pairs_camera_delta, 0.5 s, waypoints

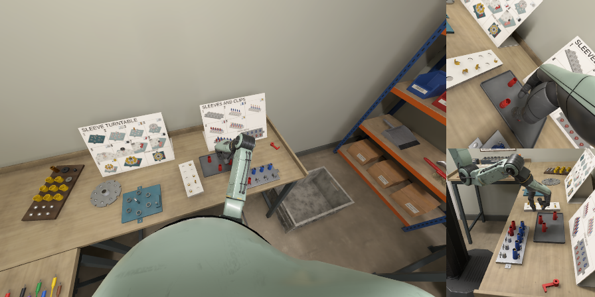R 1 63 933, 1 64 76, -65 -58 50, 14, tips 20 33 149, 20 80 150, 8 53 89, -14 49 79. Base. Head -17 52. Camera 884, 0 -62 -79

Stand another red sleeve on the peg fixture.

position x=-13 y=+11 z=+21 rotation rx=+3.4 ry=-8.0 rz=-6.0 grip=-1 thumb thumb_x=+0 thumb_y=+0 thumb_z=+0 index index_x=+0 index_y=+0 index_z=+0 middle middle_x=+0 middle_y=-1 middle_z=+1 ring ring_x=+0 ring_y=+0 ring_z=+0 | base forward=+0 left=+0 turn_left=+0.0
